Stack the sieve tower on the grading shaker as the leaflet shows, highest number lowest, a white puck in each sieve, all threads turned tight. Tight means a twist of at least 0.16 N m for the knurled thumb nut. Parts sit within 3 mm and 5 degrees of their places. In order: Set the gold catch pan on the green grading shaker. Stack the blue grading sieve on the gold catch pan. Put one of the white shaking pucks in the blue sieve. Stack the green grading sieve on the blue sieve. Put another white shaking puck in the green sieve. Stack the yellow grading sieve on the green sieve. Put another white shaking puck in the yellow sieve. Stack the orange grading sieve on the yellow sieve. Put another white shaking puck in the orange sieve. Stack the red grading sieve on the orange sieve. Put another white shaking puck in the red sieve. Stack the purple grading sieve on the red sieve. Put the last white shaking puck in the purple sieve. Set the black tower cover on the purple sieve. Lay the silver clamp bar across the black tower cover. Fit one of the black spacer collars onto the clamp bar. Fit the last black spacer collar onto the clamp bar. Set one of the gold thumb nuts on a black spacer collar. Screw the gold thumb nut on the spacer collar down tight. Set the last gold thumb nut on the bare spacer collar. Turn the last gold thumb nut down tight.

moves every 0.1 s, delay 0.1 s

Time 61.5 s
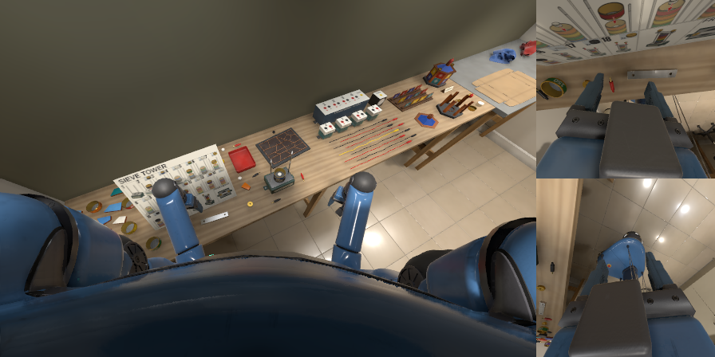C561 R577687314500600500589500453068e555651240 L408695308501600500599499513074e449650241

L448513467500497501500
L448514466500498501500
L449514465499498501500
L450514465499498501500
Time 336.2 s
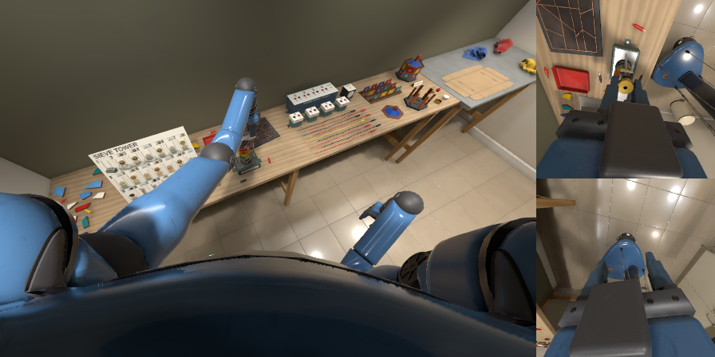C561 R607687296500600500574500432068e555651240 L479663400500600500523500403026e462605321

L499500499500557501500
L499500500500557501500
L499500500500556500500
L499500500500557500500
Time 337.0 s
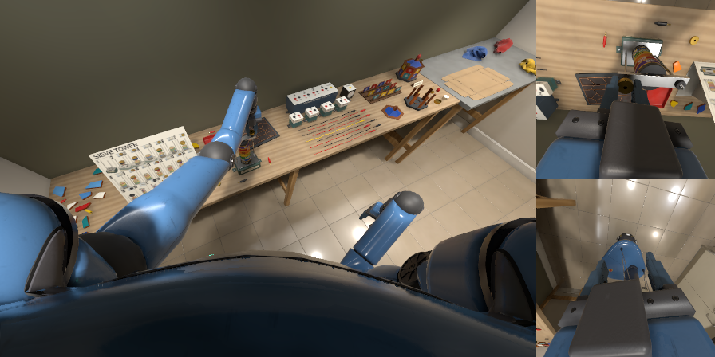C561 R607687296500600500574500432068e555651240 L479663400500600500402500482026e463605322

L499500500500507500500
hold
hold
L499500500500500500510
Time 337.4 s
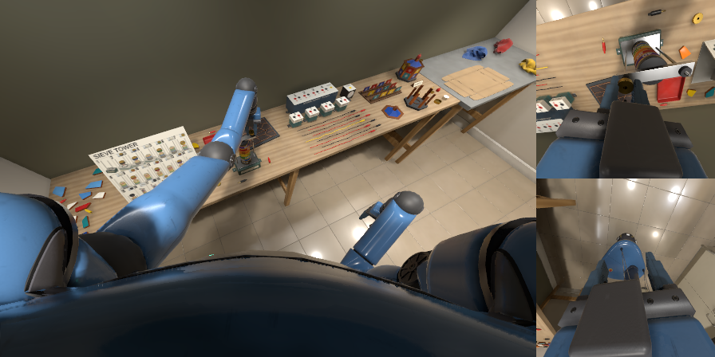C561 R607687296500600500574500432068e555651240 L479663400500600500400500494026e462605322

L500500499500500500509
hold
hold
L500500500500498500500
L500500500500485500500
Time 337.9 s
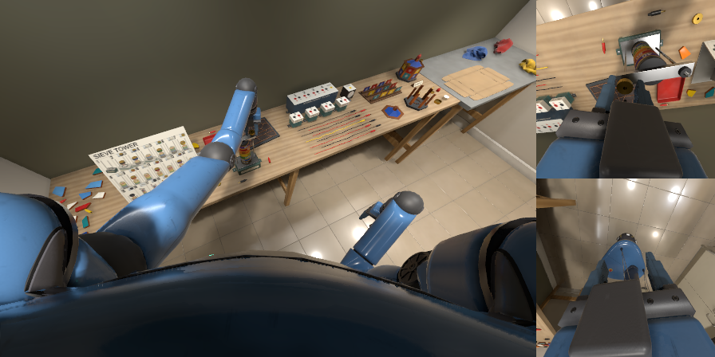C561 R607687296500600500574500432068e555651240 L479663400500600500400500493035e463605321

L500499500500471500500
L500499500500457500500
L500500500500448500500
L500500500500444500500
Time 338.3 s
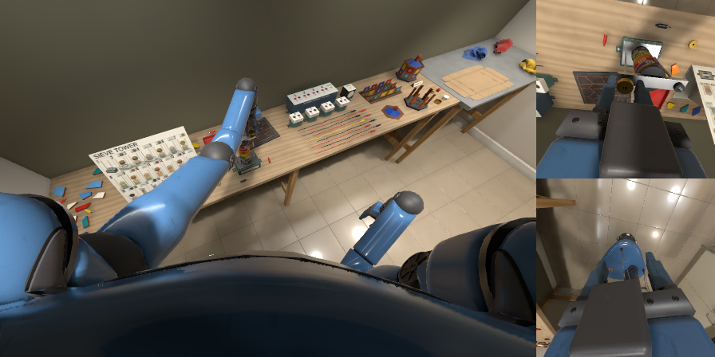C561 R607687296500600500574500432068e555651240 L479663400500600500416500445035e463605321

L500500499500443500500
L500499499500443500500
L500500499500443500500
L500500500500443500500
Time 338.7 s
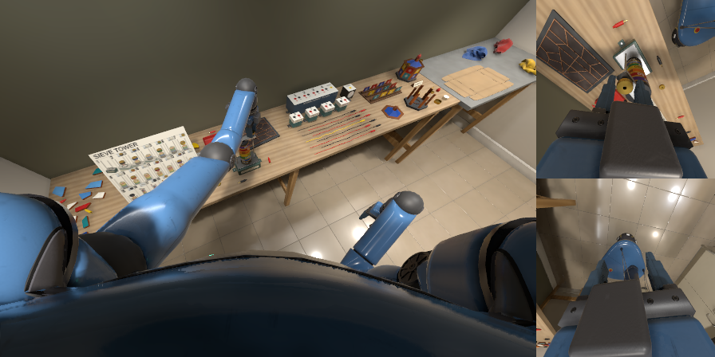C561 R607687296500600500574500432068e555651240 L479663400500600500477500403035e463605321

L500500500500443500500
L500499500500443500500
L500499500500443500500
L500499500500443500500
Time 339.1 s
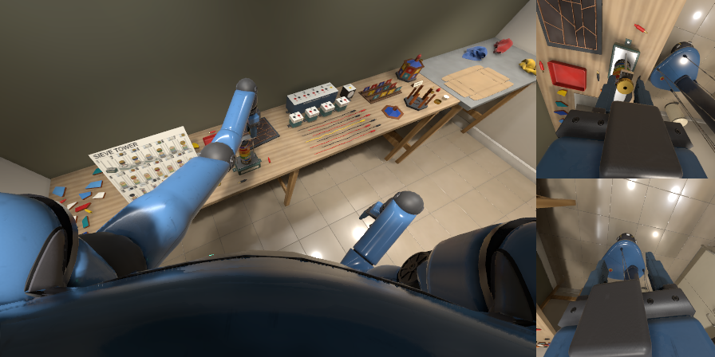C561 R607687296500600500574500432068e555651240 L479663400500600500568500426035e463605321

L500500500500443500500
L500500500500443500500
L500499500500443500500
L500500499500443499500
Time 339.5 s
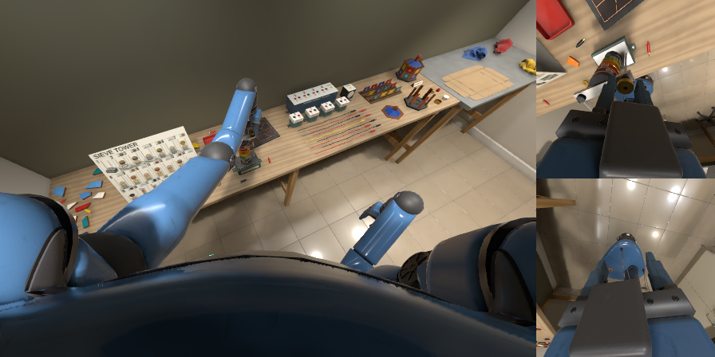C561 R607687296500600500574500432068e555651240 L479663400500600500600500504035e463605321

L500500499500443499500
L499500500500443500500
L500499500500443500500
L500500500500442500500
